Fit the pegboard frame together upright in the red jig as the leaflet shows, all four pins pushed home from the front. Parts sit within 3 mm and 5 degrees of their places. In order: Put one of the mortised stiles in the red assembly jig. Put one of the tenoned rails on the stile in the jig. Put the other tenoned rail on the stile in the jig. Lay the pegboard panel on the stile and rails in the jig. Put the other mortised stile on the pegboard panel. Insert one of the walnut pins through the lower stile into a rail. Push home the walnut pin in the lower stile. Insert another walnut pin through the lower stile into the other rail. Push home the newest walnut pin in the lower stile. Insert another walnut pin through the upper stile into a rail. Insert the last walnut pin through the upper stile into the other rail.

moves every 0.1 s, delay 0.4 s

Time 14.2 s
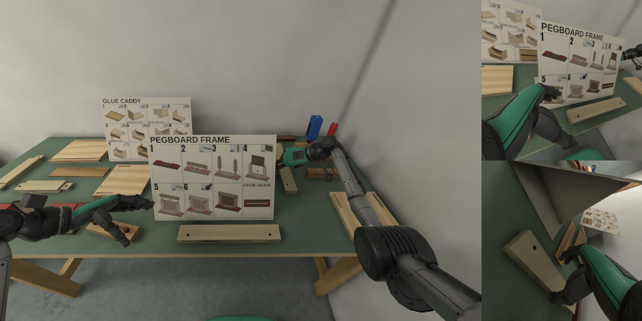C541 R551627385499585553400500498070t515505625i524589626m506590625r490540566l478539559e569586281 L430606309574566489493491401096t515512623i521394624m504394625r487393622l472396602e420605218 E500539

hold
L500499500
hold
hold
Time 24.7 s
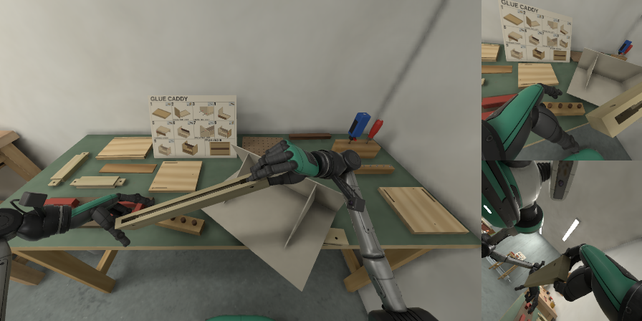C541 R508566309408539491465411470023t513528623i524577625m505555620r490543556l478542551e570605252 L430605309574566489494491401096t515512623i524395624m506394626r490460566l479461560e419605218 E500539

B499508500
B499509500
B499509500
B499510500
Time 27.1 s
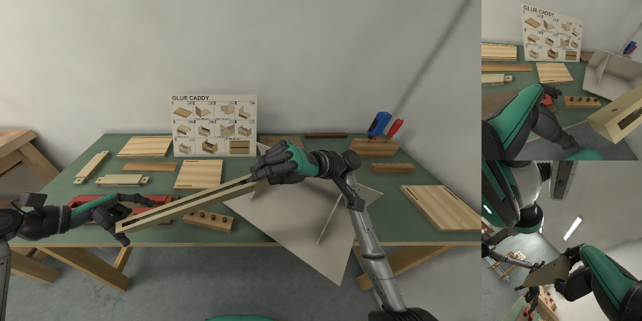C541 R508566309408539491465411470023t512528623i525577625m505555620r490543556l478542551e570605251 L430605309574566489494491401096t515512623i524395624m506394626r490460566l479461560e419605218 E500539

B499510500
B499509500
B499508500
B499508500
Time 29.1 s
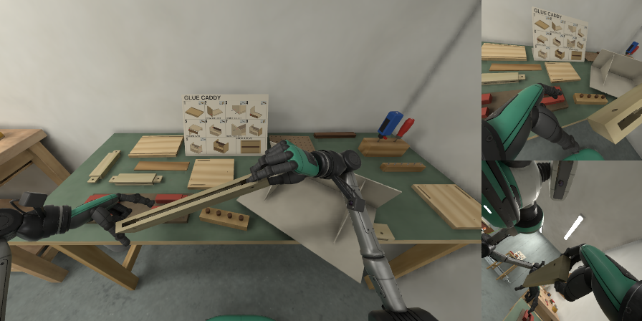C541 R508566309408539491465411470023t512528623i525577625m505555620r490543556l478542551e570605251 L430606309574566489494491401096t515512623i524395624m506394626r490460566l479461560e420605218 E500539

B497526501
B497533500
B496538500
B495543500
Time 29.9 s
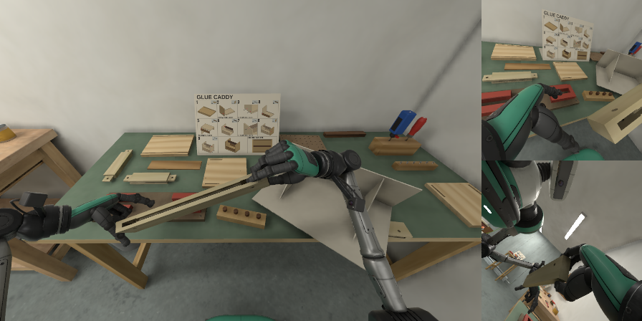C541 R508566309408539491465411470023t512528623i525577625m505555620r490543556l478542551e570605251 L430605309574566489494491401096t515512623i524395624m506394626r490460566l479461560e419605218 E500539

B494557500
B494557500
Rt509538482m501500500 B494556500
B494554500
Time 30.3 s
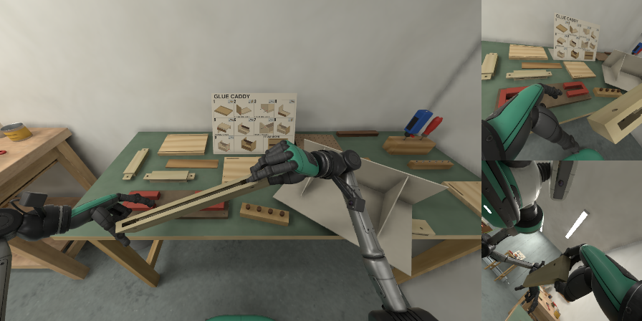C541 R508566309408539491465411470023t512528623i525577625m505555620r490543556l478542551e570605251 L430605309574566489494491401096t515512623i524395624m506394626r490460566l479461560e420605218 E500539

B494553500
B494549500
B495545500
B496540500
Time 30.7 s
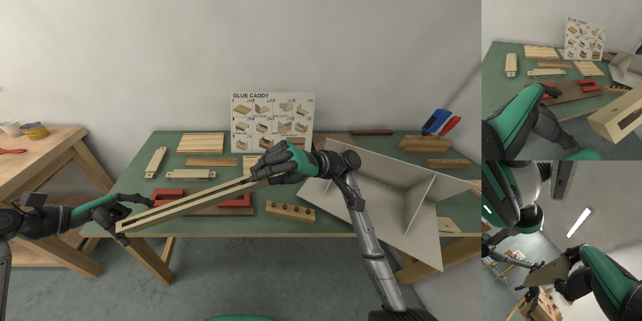C541 R508566309408539491465411470023t513528623i525577625m506555620r490543556l478542551e570605251 L430606309574566489494491401096t515512623i524395624m506394626r490460566l479461560e420605218 E500539

B496536500
B496530500
B497523500
B498516500
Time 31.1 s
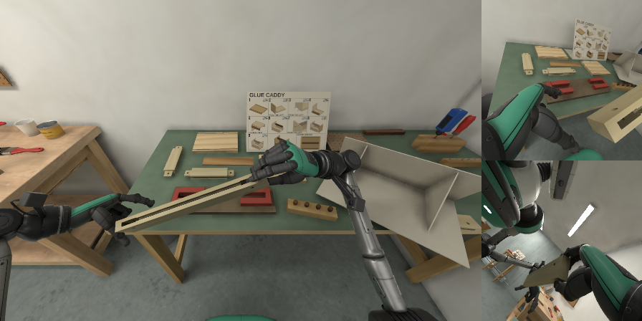C541 R508566309408539491465411470023t513528623i525577625m506555620r490543556l478542551e571605252 L430606309574566489494491401096t515512623i524395624m506394626r490460566l479461560e420605218 E500539

B499510500
hold
hold
hold
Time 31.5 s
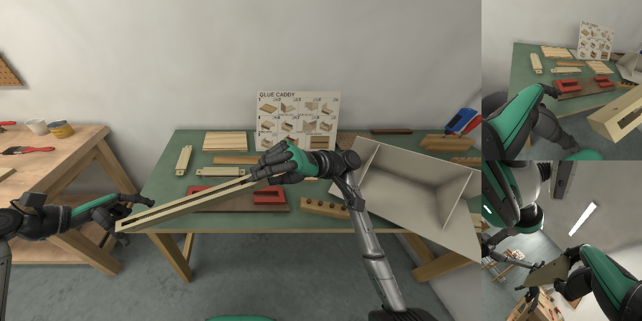C541 R508566309408539491465411470023t513528623i525577625m506555620r490543556l478542551e571605252 L430606309574566489494491401096t515512623i524395624m506394626r490460566l479461560e420605219 E500539

hold
hold
R499502505500499501500 L507481504503503499500t500498501i500502501m500501500
R499504511 L516462509506505499500t500493502i500508501m500507500
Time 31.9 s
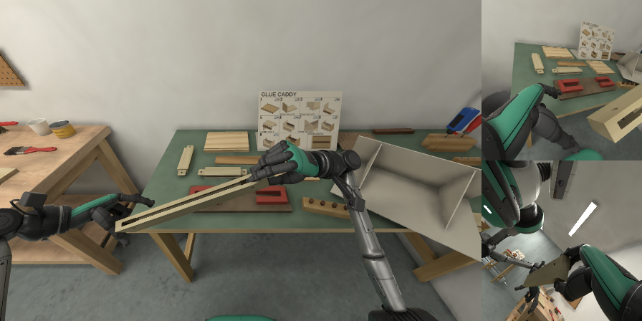C541 R508566309408539491465411470023t513528623i525577625m506555620r490543556l478542551e570605251 L430605309574566489494491401096t515512623i524395624m506394626r490460566l479461560e419605218 E500539

R499506514500498502500 L522453512508507500500t500489501i500512501m500512500
R499506514 L525455513509508499500t500487501i500512500m500511500
R498506514500499501500e500495512 L527456514510509499500t502488500i500510500m500511500
R496507513500499500500e504494512 L531456516510510499500t511486502i500511500m500512500
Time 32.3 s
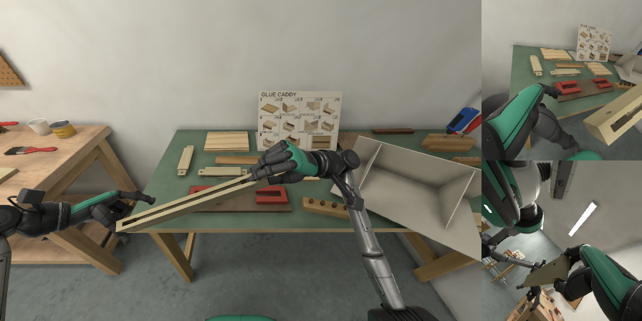C541 R508566311408538490466411470023t513528623i525577625m506555620r490543556l478542551e570604253 L433598311574566489490495401096t515510624i524398625m506396626r490460566l479461560e418605222 E500539

R493509512t506535484m500498499e504494511 L535457517511510499500i500511500m500512500
R491510511e502495510 L539459518512510498500t525488505i500509500m500511500
R488511511500499498500e499495510 L544462519512509498500t531488508m500505500
R500499500500500501500 L500500500500500500500t538488511m500504500
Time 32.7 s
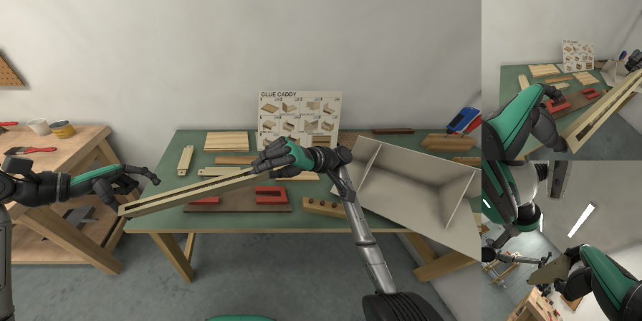C541 R509568317407536489469410469021t514529623i524575624m506555620r490543556l478542551e570602258 L442581316572568488476508403076t490503619i524413626m506411626r490460566l479461560e414604235 E500539

R497499496 L494508494497497500500e501503490
hold
R497498497 Lt526487506
L507500501500498498500t523487505
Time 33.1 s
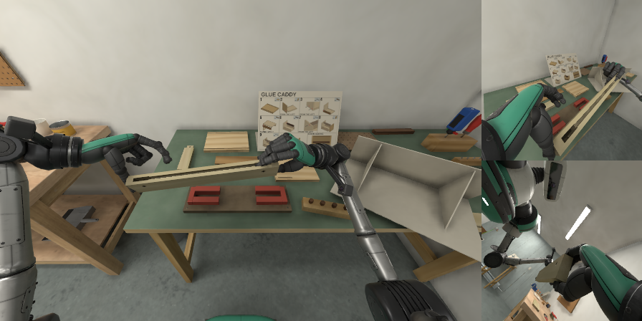C541 R512569322406532489473409469020t515528623i523573624m506552618r490543556l478542551e571601260 L448570321569571486463518409071t479508614i524422626m506421626r490460566l479461560e410600247 E500539

hold
hold
hold
hold
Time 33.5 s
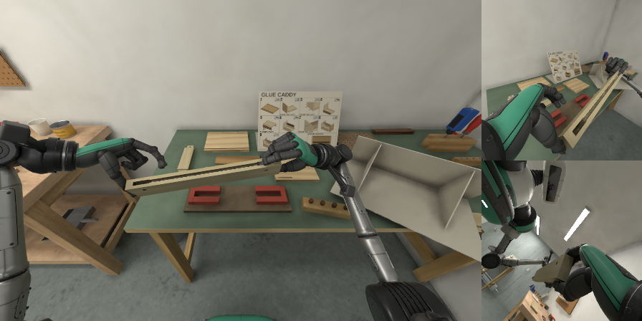C541 R513567322406531489474409469020t514528623i523573624m506553619r490543556l478542551e572601261 L446572321568572486464516408068t492505620i524422626m506423626r490460566l479461560e411601246 E500539

hold
Lt522491506i500504499m500504499r500500499l500500499
Lt522476506i499511498m500510497r500500497l500500497
Lt521459503i498518496m499516494
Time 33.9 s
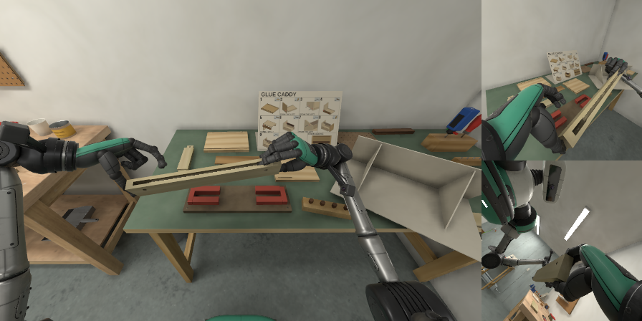C541 R513567322406531489473409469020t514528623i523573624m506553619r490543556l478542551e572601261 L446572321568572486464517408068t492505620i524422626m506423626r490460566l479461560e411601246 E500539

Lt522449500i498517495m499516494r500500497l501500497
Lt523451499i499511497m500510497r500500497l501500498
Lt526457497i500504499m500503499r500500497l501499498
Lt527463496i500500501m500499501r500500497l500500498
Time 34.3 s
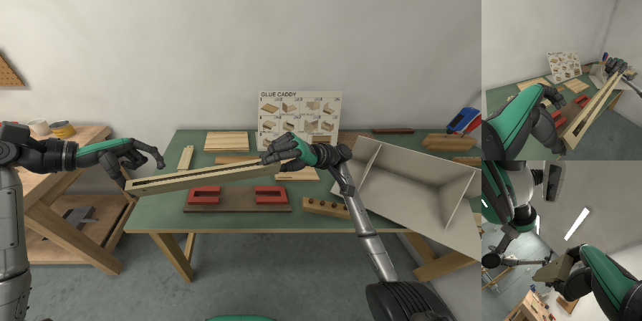C541 R513567322406531489473409469020t514528623i523573624m506553619r490543556l478542551e572601261 L446572321568572486464517408056t491504620i523433624m506433622r490460564l479461558e411601246 E500539

Lt525495505i502481505m501482506r500500503l500500502
Lt529499505i502479504m501481506r500500503
Lt533498506r500501503
Lt537486505r500500502l500500502
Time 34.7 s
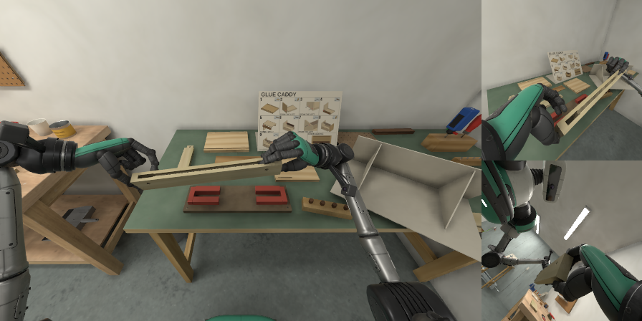C541 R514567322406531490473409469020t515527623i522573624m506552618r490543556l478542551e572601260 L446572321568572486465516408024t486482619i522443621m506442619r490460560l479460555e411601246 E500539

Lt539484503i500497500m500497500r500500502
L503500499t543485502i500492500m500492500l500500502
L499501498t542488502i500488500m500488500r500500501
L497501497t540487501
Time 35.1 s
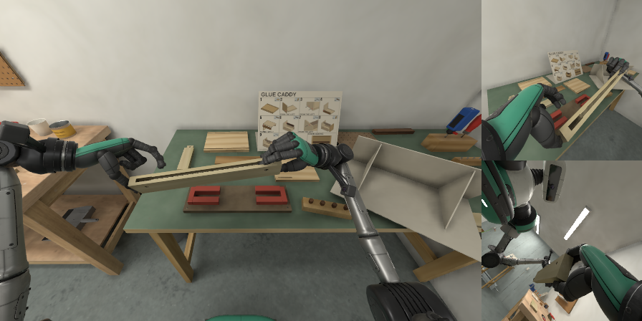C541 R513567322406531490473409469020t515528623i523573624m506552618r490543556l478542551e572601260 L446572321568572486464516408059t491497620i524423625m507423625r490460564l479460558e411601246 E500539

L497501496t537485499i500495500
L497502495l500501500
L496503493499497498500t529483498
L496503491t524483498
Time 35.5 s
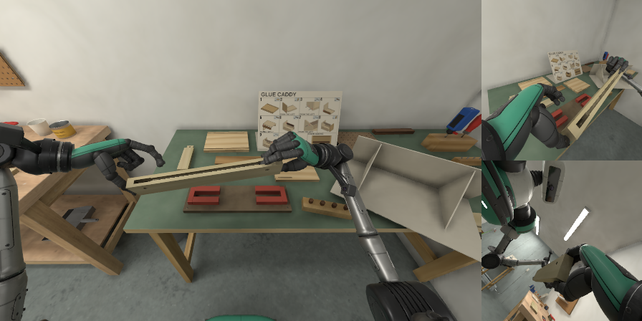C541 R513567322405530489474408469020t515528623i523572624m506553618r490543556l478542551e572601261 L443572320568572486464517408072t507499623i524412625m507412625r490460566l479460560e410600245 E500539

L496503490t520483498
L499502494
hold
hold
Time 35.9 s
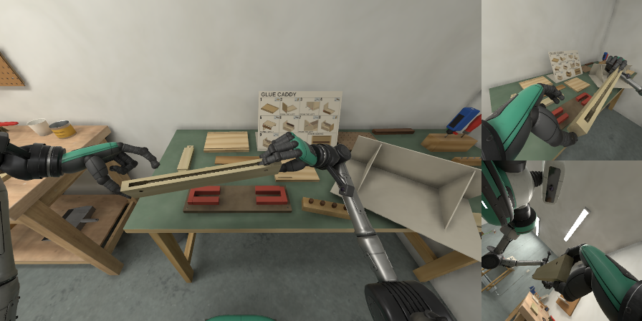C541 R513567321405530488475408469020t514528623i524573624m506553619r490543556l478542551e571601261 L440574317569571486464517408071t521497624i524410625m507411625r490460566l478461560e410601242 E500539

R496503502500502496500 L502497500t500492501i500504500m500503500
R496504505 L500493500499497500500t493496501i500506500m500505500
R496505508499503496500 L499491501t492498500i500506500m500505500
R498505509498503497500 L498490502499496500500t496499500i500501500m499500500
R500504511498503498500 L498490504498496501500t499492500i499502500m500502500l500499499
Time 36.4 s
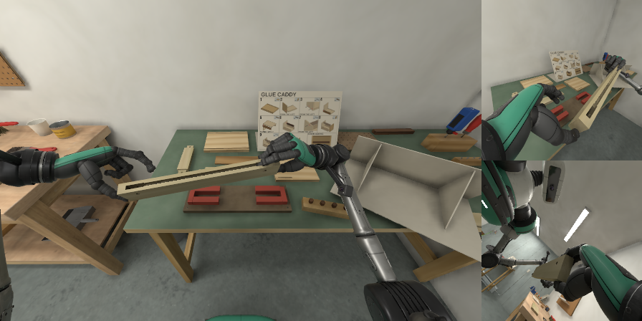C541 R512567321406530488475408469020t514528623i524573624m506553619r490543556l478542551e571601261 L438574316569571487465517408069t524494624i524410625m507411625r490460566l478461560e410601241 E500539

R501504512498503498500 L499489506499496501500t501490500i499503500m500503499r500499498l501499498
R501504513498503498500 L501490508499496501500t500491500i500504500m500504500
R501504514498503499500 L502490509499496501500t500502500i501500500m500501500r500500501l500500501
R501504515497503499500t508536484m500498499 L505491511500496502500
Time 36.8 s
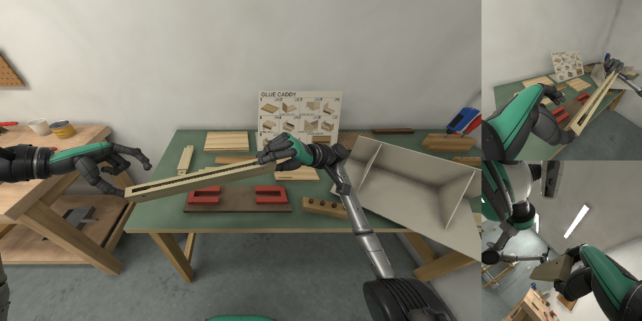C541 R511569325406533489471408472020t513528623i524573624m506554619r490543556l478542551e571600262 L438570317570571488468516407062t515492624i524416625m506415625r490460566l478461560e408600243 E500539

R501505515497503499500 L507492513500495503500i500499500
R502505516497503499500 L511493515500495503500
R502505516497503500500 L514495517500494503500
R501505516497503500500 L518497519500494503500
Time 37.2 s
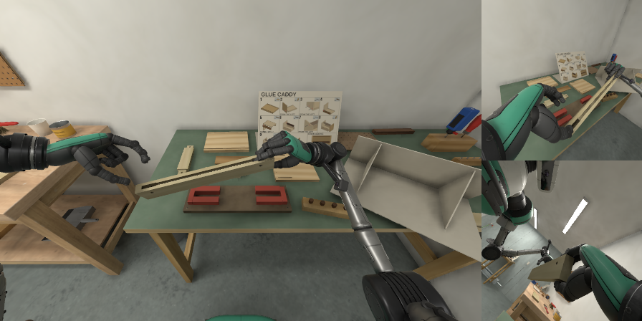C541 R512571330407535492468408476020t513528623i524573624m506554619r490543556l478542551e571598265 L438566320569572491473514405052t515485624i524419625m506418625r490460565l479460559e406598247 E500539

R501505516497503499500 L521498520500493503500
R501505516497503499500 L524500521501493503500
R502505516497503499500 L526501521501493503500
R502505515497503500500 L529503521501493503500
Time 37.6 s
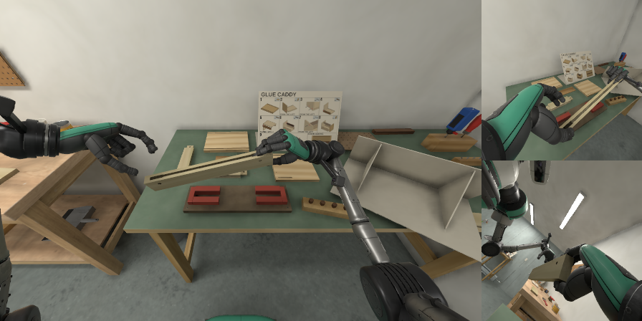C541 R512574337407536494466408482020t513528623i524573624m506553619r490543556l478542551e570596268 L443564327566575496479513403056t515489624i524418625m506418625r490460566l478461560e405595251 E500539

R501504514497503500500 L530504521501492504500e511500516
R501504513497503500500 L531506520501492504500
R501504512497503499500 L532505519502493504500
R501503511 L531506517502494503500
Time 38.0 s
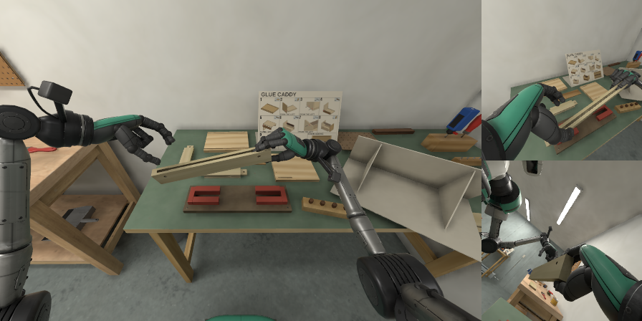C541 R513576344407538496463408487020t513528623i524573624m506553619r490543556l478542551e570594272 L453565336563578502488512402056t515489624i524418625m506418625r490460566l478461560e406594257 E500539

R501503510498502500500 L530506515501494503500
R501502509498502500500 L527507513501495503500
R501502508 L524506511501496503500
R500500505 L515503506501497501500
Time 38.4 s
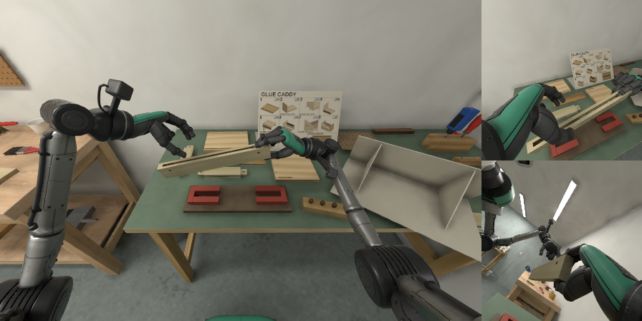C541 R513578349408539498462408492020t514528623i524573624m506553619r490543556l478542551e569592275 L465567344557581509497513401056t515489624i524418625m506418625r490460566l478461560e412593264 E500539

R500500502500501501500 L506501502
Rt508536484
hold
hold
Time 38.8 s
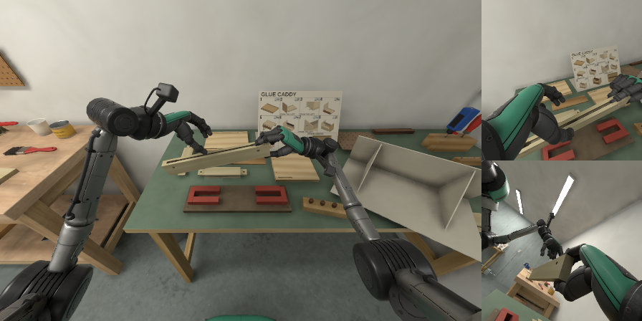C541 R514579353408539499461408495020t514528623i524573624m506553619r490543556l478542551e569591277 L476570350553584513503514401056t515489624i524418625m506418625r490460566l478461560e416593268 E500539

hold
hold
L499500499
R500499499
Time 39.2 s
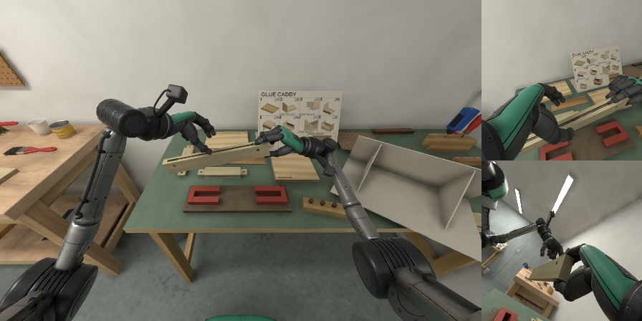C541 R514579353408539500461408495020t514528623i524573624m506553619r490543556l478542551e569591276 L476570350554583514503514401056t515489624i524418625m506418625r490460566l478461560e417593268 E500539

hold
hold
hold
L498508499499500498500t500495500i500505500m500505500
L496516498499500496500
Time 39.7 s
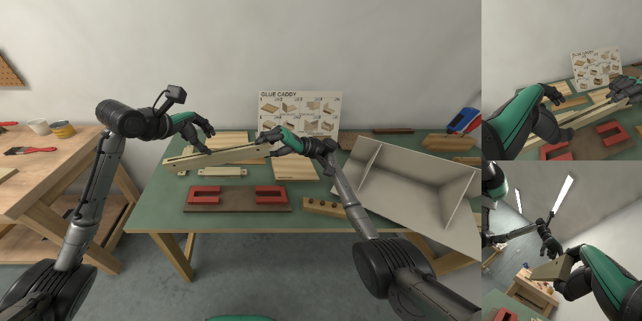C541 R514579353408539500461408495020t514528623i524573624m506553619r490543556l478542551e569591276 L476570350554583514503514401056t515489624i524418625m506418625r490460566l478461560e417594268 E500539

L497521498499500495500t500498500i500501500m500501500
L500519499499500496500t500489499i500504500m500504499r500500499l501500499
L505517500t500499500i500501500m500501500r499500500l501500500
L508514501t500493499i500505500m500504500r500500499l500500499
L507509501t500504500i500499500m500499500r500500501l500500501
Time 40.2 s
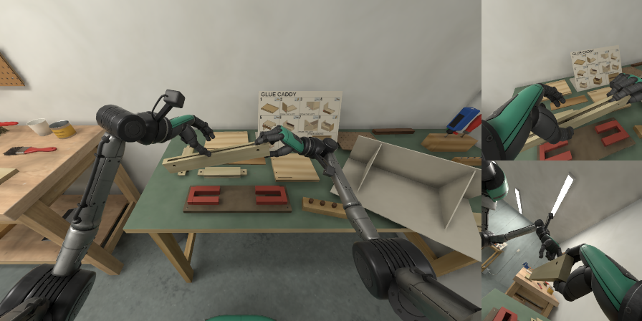C541 R514579353408539500461408495020t514528623i524573624m506553619r490543556l478542551e569591276 L475574349556581513504513401048t515485624i524422625m506422625r490460566l478461560e416596263 E500539

Lm500499500
L500500499
hold
hold
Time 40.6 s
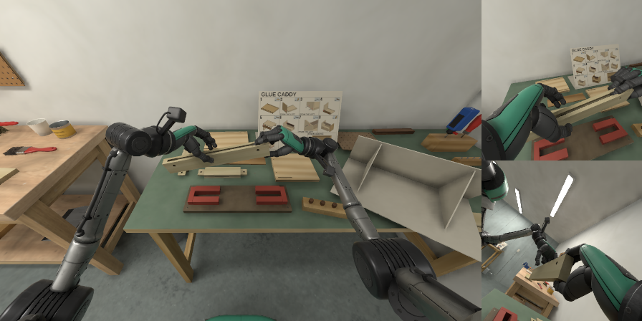C541 R514579353408539500461408495020t514528623i524573624m506553619r490543556l478542551e569591276 L477581349559580512504512401040t515479624i524425625m506424625r490460565l479461559e417598260 E500539

hold
Lt500495500i500505500m500504500
hold
Li500505500m500504500
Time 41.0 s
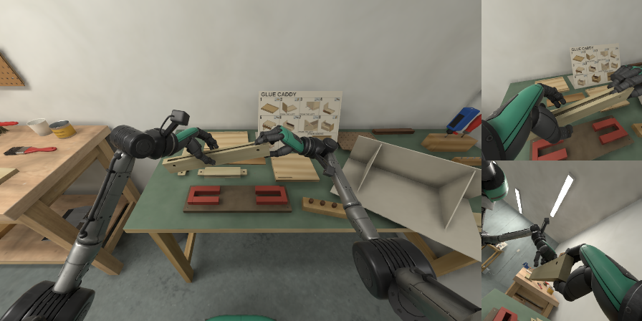C541 R514579353408539500461408495020t514528623i524573624m506553619r490543556l478542551e569591276 L477581349559580512504512401045t515483624i524423625m506423625r490460567l479461560e417598260 E500539

Lt500496500i500505500m500504500
Li500504500m500504500
Lt500497500i500505500m500504500
Lt500497500i500505500m500504500
Lt500497500i500505500m500504500
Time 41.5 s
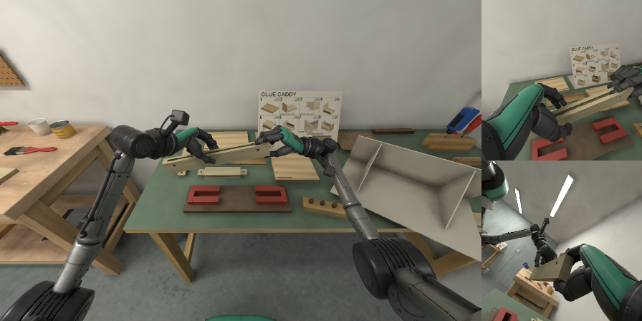C541 R514579353408539500461408495020t514528623i524573624m506553619r490543556l478542551e569591276 L477581349559580512504512401036t515479624i524428625m506427625r490460567l479461560e417598260 E500539

Lt500497500i500505500m500504500
Lt500496500i500505500m500504500
Li500499500m500504500
Rt509535484i497474493m500499500 Lt500496500m500504500
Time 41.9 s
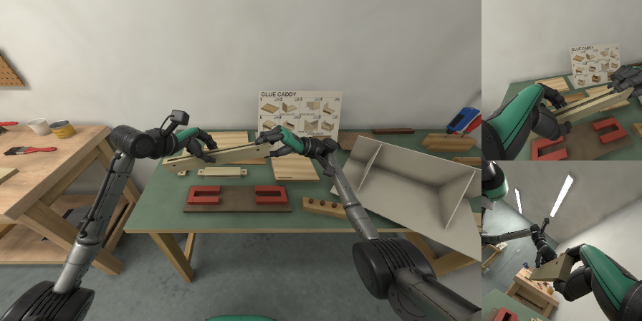C541 R514579353408539500461408495020t514528623i524573624m506553619r490543556l478542551e569591276 L477581349559580512504512401027t515475624i524434625m506432625r490460567l479461560e417598260 E500539

Lt500501500m500504500
Lt500497499i500504499m500501499r500500499l500500499
Lt500492498i499506499m500502499r500500497l500500498
Lt501488497i499507498m500502498l501500497
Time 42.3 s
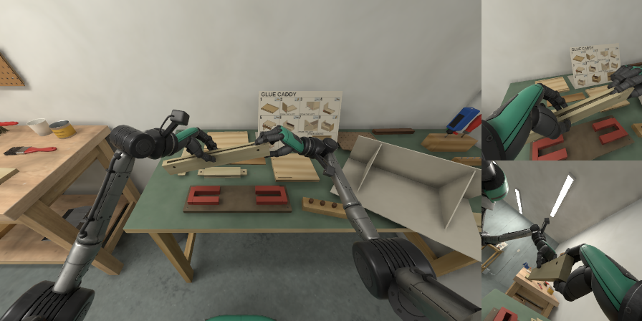C541 R514579353408539499461408495020t514528623i524573624m506553619r490543556l478542551e569591276 L477581349559580512504512401020t515472624i524436626m506437625r490460567l479461560e417598260 E500539

Lt501490498i499505499m500503499r500500497
Lm500504499r500500497l501500497
Lr500500497
Lr500500497l500500498
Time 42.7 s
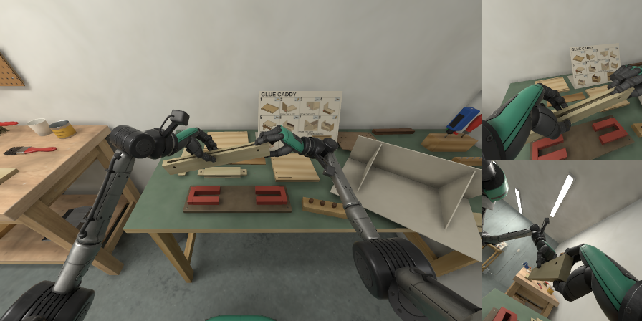C541 R514579353408539500461408495019t515528623i525573624m506552619r490543556l478542551e569591276 L477581349559580512504512401018t515471624i524438625m506437625r490460565l479461559e417598260 E500539

Lr500500497l500500498
R500499500500499500500t504519494i497486497
Rt501500500i500499500 Lr500499497l500499498
Rt500499500i500501500m500501500
